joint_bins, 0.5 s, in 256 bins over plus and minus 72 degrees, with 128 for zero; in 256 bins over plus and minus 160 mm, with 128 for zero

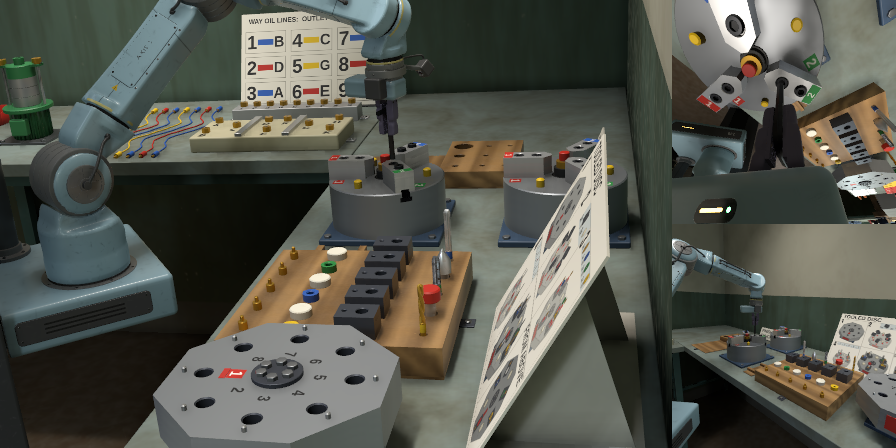R joints -12 43 -59 84 13 88 77, 578 -199 194, 1 0 -100, 45 -89 0, 7. Torso joints 458. Base. Camera -163 -1643 622, 37 86 -35, 90 -42 -9

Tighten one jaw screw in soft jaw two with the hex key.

143 118 159 125 110 119 40 0 128 128 128 128
